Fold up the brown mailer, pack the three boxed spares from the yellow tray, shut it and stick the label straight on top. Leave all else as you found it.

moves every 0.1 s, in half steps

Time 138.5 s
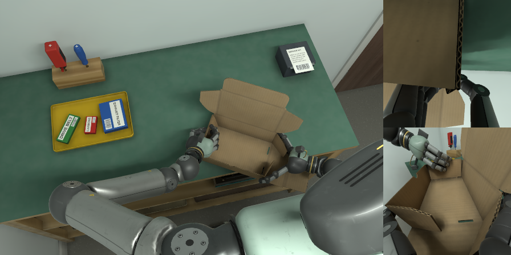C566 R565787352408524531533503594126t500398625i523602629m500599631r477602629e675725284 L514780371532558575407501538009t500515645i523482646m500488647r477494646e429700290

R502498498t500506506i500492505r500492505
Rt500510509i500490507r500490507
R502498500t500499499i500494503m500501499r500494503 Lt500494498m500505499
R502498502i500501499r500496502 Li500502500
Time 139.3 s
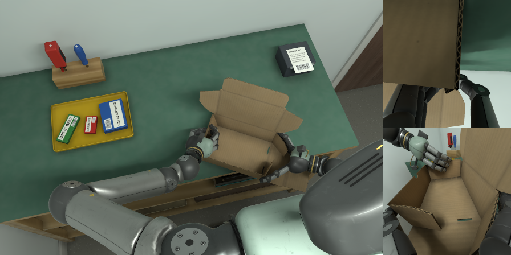C566 R566787352408524531533503595126t500400627i523592634m500599631r477589636e676725284 L514780371532558575407501538009t500515645i523482646m500488647r477494645e429700290

R502498498 Lt500496498i500499500m500504499
Ri500499501r500499501 Lt500495498i500501500
R500498500500502500500t500503502i500497502m500499500 Lr500500501
Li500500501
Ri500497502r500499501 Lr500501500
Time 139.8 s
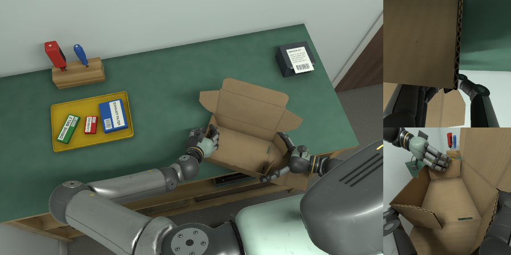C566 R566787352408524531533503594126t500402629i523591635m500596633r477588637e676724284 L514780371532558575407501538009t500515645i523482646m500488648r477494646e429700290

R500500498i500497502 Lt500494498i500501500
Lm500505498
Lt500493497
R500500510500494500500 L498500500500494500500
R503500534500486500500i500497502 L495500505500486500500t500494498
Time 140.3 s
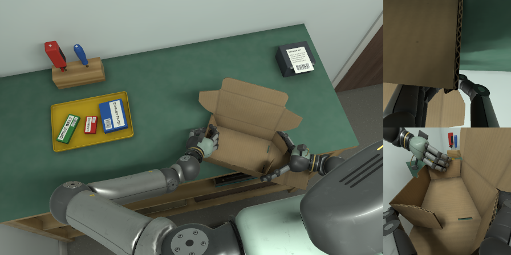C566 R567787354407524528530503595126t500402629i523591636m500596632r477587638e676725285 L514780371529558576406501535008t500515645i523482646m500489647r477495646e429700290

R504500552500478500500 L495502509500478500500t500495499
R505500558500476500500 L496502513500476500500
R505500546500482500500 L497502509500482500500t500494498
R501500520500490498500 Lt500493498
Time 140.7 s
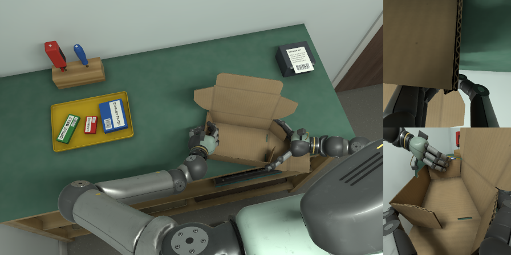C566 R568787364404524515516504599126t500402629i523590636m500596632r477587638e673725300 L513780374518558580402502521008t500515645i523483646m500489647r477495646e432704291

Rr500499500 L500502498500496500500
Rm500499500 L499502496r500502500
Ri500497501 Lr500502499
hold
Rt500501501i500498501
Rt500499500i500501500m500502499
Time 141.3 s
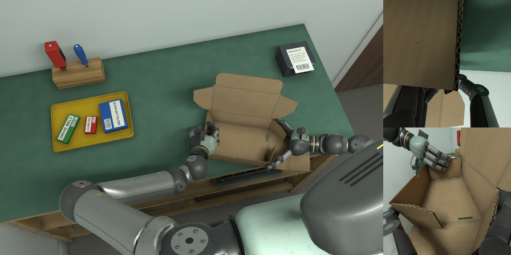C566 R568787364404524514515504599126t500402629i523590636m500594633r477586638e673725301 L513780374517558580402502520008t500514645i523483646m500488647r477494646e433705291

Rr500501500
Rt500499499i500501499m500503498r500502499
Ri500501499m500503498
Rt500499498i500502499m500503498r500502498
Rt500498498i500506497m500507496r500506497
Rt500498498i500509495m500507495r500511494
Rt500498498i500508495m500505496r500512493
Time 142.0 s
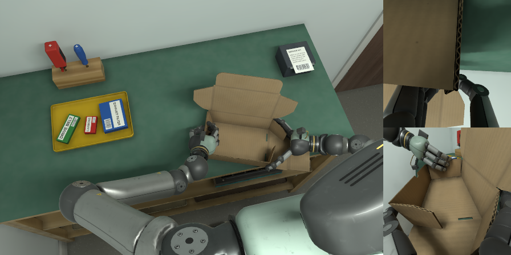C566 R568787364404524514515503599126t500399626i523598631m500603628r477594634e673725301 L513780374517558580402502520008t500514645i523483646m500488647r477494646e433705291

R500498498r500508494
R500494500496500503500
R500486502489502506500t500499499
R501480504485502506500m500499500
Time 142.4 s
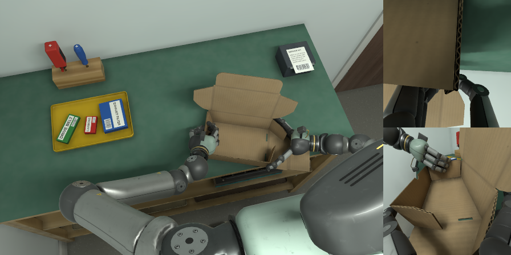C566 R568786365404523514516508598126t500398625i523602629m500604627r477600630e673725301 L513780374517558580402502520008t500514645i523483646m500488647r477494646e433705291

R498478502483500507500
R498478502483500507500
R499476504483502507500t500499500m500503498
R501484504487500506500i500496503m500501499r500499500
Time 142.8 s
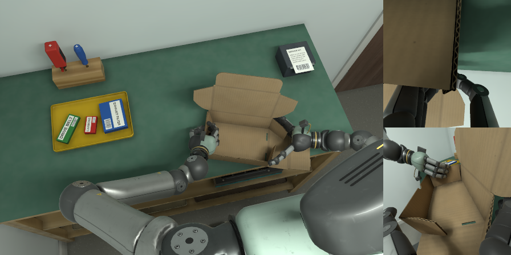C566 R568781366403520512516521596126t500397625i523603629m500601629r477600630e673725302 L513780374517558580402502520008t500514645i523483646m500488647r477494646e433705291

R503490506493500505500i500492505
R505494507499502504500i500489507m500499501
R505496507501502504500t500501500i500488507m500501499
R503498508i500489507r500503498
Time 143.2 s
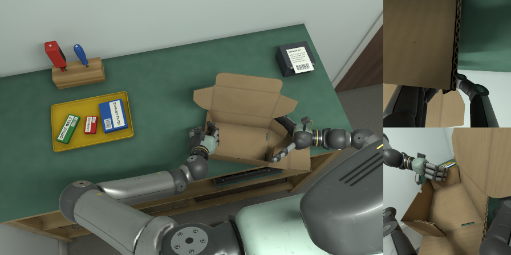C566 R569780368402517512516525596126t500397625i523592636m500601629r477597632e673725302 L513780373517558580402502520008t500514645i523483646m500488647r477494646e433705291

R503496510498502502500i500490506
R503496510499502504500i500490507
R505496507i500489507
R505496507499500504500t500503503i500500499m500498502r500497502
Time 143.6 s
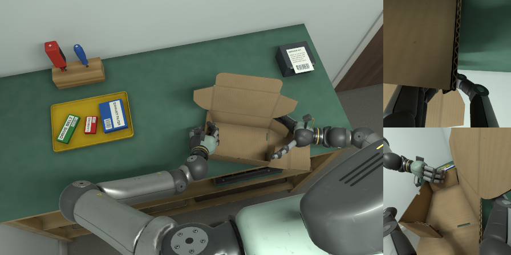C566 R570779370402515513516526595126t500398625i523580644m500601630r477599631e672725303 L513780373517558580402502520008t500514645i523483646m500488647r477494646e433705291

R505496509t500505505i500501499m500496503r500496503
R503498510498502502500t500506505i500502498m500495503r500495503
R505496509501502504500t500500501i500501500m500500499r500499500
R502496502504502501500t500502502i500498502m500498501r500497502
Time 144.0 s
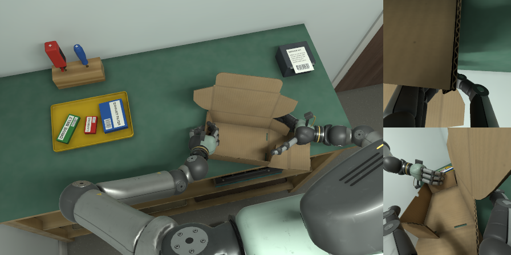C566 R570779372402512513516527595126t500402629i523580643m500596633r477595633e671726304 L513780373517558580402502520008t500514645i523483646m500488647r477494646e433705291

R498498490508502499500t500505505m500495503r500494504
R496500484510502498500t500509508i500496503m500491506r500490507
Rt500511509i500494503m500489508r500490507
Rt500512508m500490507r500490506
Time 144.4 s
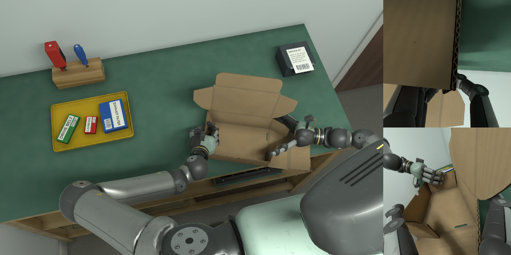C566 R570779371402512515517522596126t500408635i523577645m500589637r477587639e672726302 L513780373517558580402502520008t500514645i523483646m500488647r477494646e433705291

Rt500513508m500490507r500490506
Rt500513507m500489506r500494503
Rt500505503m500493504r500495503
Rt500503502m500493503r500496502
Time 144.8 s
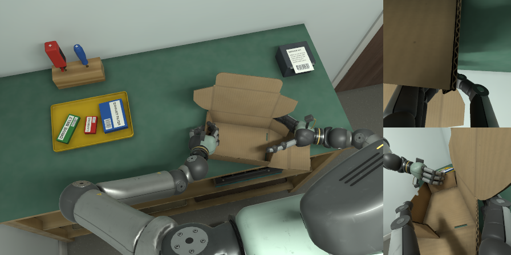C566 R570779371402512515517522596126t500421643i523574647m500577645r477578644e672726302 L513780373517558580402502520008t500514645i523483646m500488647r477494646e433705291

Rt500502501m500496502r500496502
Rt500503502
Rt500506502i500496501m500498501r500498501
Rt500516505i500490503m500492502r500493502
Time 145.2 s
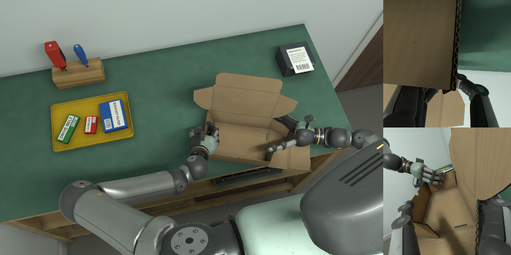C566 R570779371402512515517522596126t500423644i523573647m500573647r477574646e672726302 L513780373517558580402502520008t500514645i523483646m500488647r477494646e433705291

R501500492508498499500t500519506i500489504m500490503r500491503
R500502488514498498500t500497499i500504499m500502499r500501500e507492505
R498504490514498498500i500508497r500504499
R499504496514500498500i500509497
